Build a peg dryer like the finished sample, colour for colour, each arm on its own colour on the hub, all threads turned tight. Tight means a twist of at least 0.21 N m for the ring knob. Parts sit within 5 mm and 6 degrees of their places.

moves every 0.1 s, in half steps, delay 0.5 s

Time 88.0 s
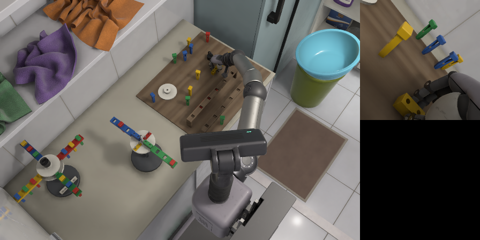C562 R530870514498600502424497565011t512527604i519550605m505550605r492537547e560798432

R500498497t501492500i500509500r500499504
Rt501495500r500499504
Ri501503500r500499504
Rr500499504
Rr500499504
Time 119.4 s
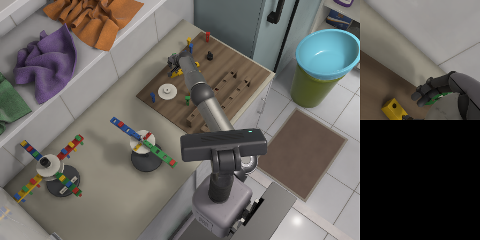C562 R479863510500600500449500586024t513522603i520558605m505559605r492534555e510789425

R507518493500510500500
R504528493
R501532496
R500530497t500505500i500497500m500495500
R501522499t500506500i500496500
R501514499m500495500
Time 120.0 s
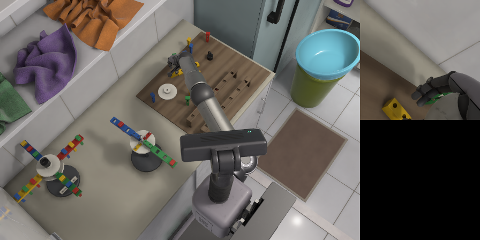C562 R479863510500600500451500587028t513519605i520560605m505560605r492534556e510789425

Rt500505500i500496501m500494500
Rt500505500i500496500m500495500
Rt500505500i500495500m500494500
Rt500500499i500494500m500499500
Rt500500499i500495500m500500499
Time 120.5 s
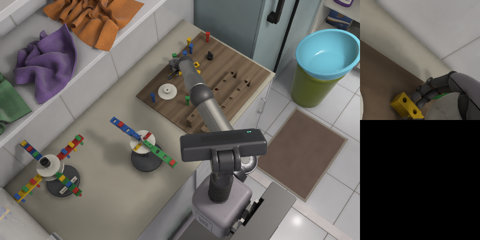C562 R480869510500600500453500588020t513523605i520557605m505555605r492534556e510792426

Rt500508498i500498499m500495498r500500499
R500498497t502520494i499495497m499491496r500500498
Rt503528489i498491496m499487494r500500497
R498480493503494503500t503529488i498488495m499486493
R495452487506484505500t503527488r500500498
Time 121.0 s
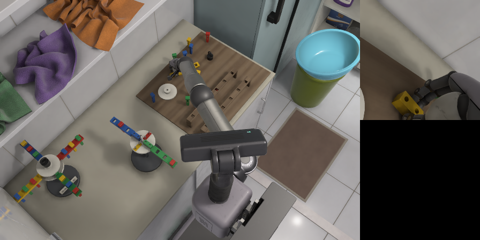C562 R480870510500600500453500588014t513525605i520551606m505551606r492534556e510793426

R489424468512464508500m499485493r500500498
R476408437516438509500r500500498
R458406407520414508500m500485493r500500498
R444408386523400505500
R438410378524394503500r500500498
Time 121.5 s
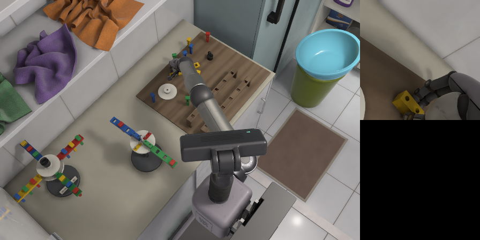C562 R480869510499600500452500588010t513528604i520551605m505551606r492534553e511790426

R435412375524394500500
R438416375524394498500
R441418375524394495500r500501498
R444420375522394491500
R445420373522394488500
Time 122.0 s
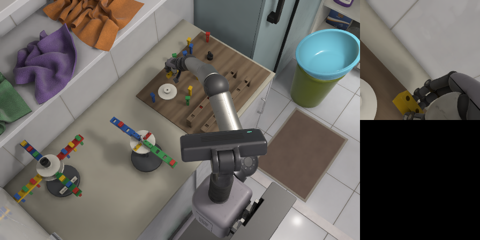C562 R474853497493599509419489557010t513528605i520551605m505550606r492534550e528771425

R449422372522396485500
R456424370521396484500r500501499
R464426368519396482500
R472428365518396481500
R476430364516398480500
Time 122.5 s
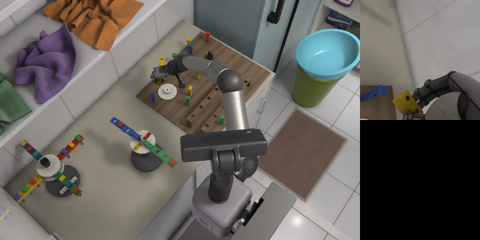C562 R462837473485597518401487490010t513528605i520551605m505550606r492535548e534762421

R480432362515398478500
R482432361512398478500
R482432361509396478500e443476447
R482432361508396477500
R482432361505396477500
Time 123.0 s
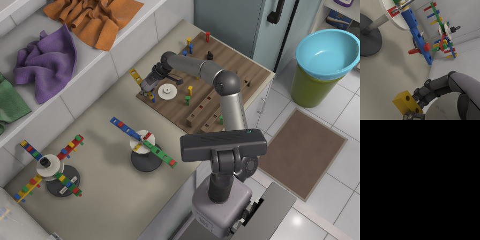C562 R453823449482596520431502428010t513528605i520551605m505550606r492536547e529755414

R480434359502396477500
R482436361499396477500
R482464366495396479500
R482510380491394478500
R486562409486408479500
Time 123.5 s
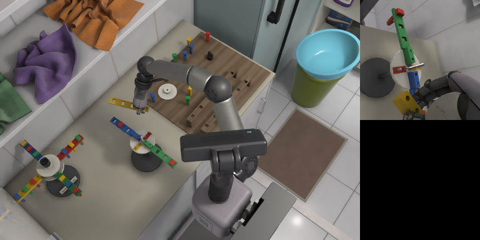C562 R450810422483597516493515401010t513528605i520551605m505550606r492536547e518750404

R492602444487432482500
R496614472490460488500
R500606489494480495500
R501578496e482522505
R501546499
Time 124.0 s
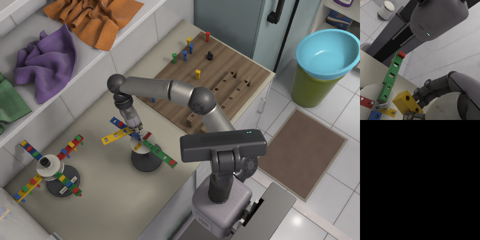C562 R446803397490599505560510421010t513528605i520551605m505550606r492536547e503753395

Rt502526488m499485491
R501506499
hold
hold
hold
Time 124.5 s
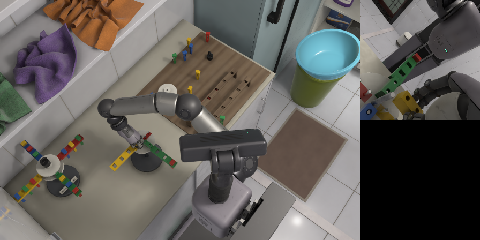C562 R446822392497600498578501437010t513528605i520551605m505550606r492536547e497760396

hold
hold
R501500499
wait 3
R493498502499498501500
R487500505499496501500
R487500505
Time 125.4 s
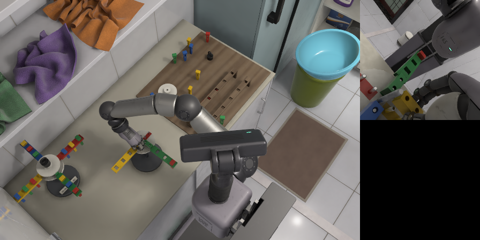C562 R446824392497600498578501437010t513528604i520551605m507550605r492536547e497760396

hold
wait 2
R500498497
hold
R500492497
R500466497
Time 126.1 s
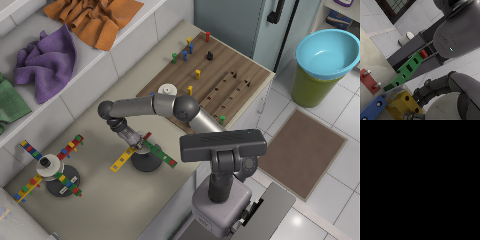C562 R444824393496600497579501439010t513528604i520551605m507550605r492536547e495762396

R503432503500508500500
R515400519499532499500
R531390543496560496500
R558426578493582496500
R578476610491592495500
R593524629490596496500e612484576
R599550638487598496500e615498576
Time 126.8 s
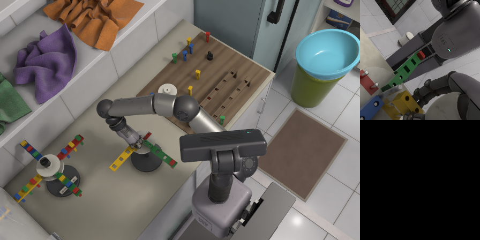C562 R444819393496600497578501437010t513528604i520551605m507550605r492536547e497760396

R602562637489598498500
R603566639489598498500
R603566639490598499500
R603568639490598502500
R602568637492598503500
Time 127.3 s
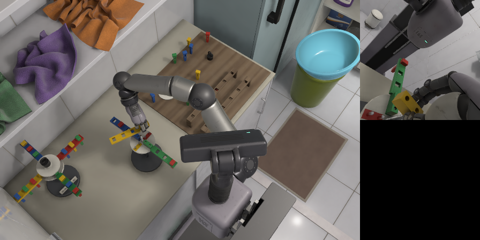C562 R456810411496600495534496406010t513528604i520551605m507550605r492536547e515755408

R602568637490598505500e599540537
R602568637492598506500t503526489i498489496m497484492
R602566637493598507500
R602566637495598506500
R602566637496598507500t502527488m504488493
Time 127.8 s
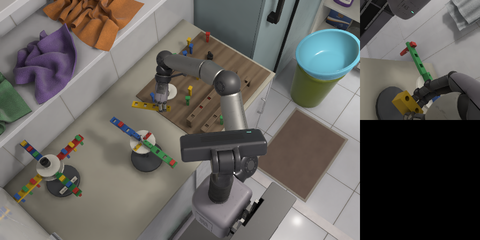C562 R475823438491599491470488405010t513528604i520551605m507550605r492536547e537760420

R603568636496598507500
R603568636498598509500
R602566637499600510500
R602566637500600508500e544562511
R600566636502600510500t499527488m498487493e533562511
